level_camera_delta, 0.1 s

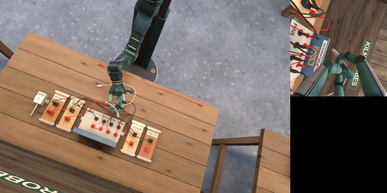R 1 983 192, 4 5 -100, -19 -98 -6, 15, tips 0 29 106, 8 4 150, -8 5 150. Base. Camera 1194, 15 95 27, 99 -16 0

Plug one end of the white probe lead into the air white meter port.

R434495500512503518485i490496494m510495494
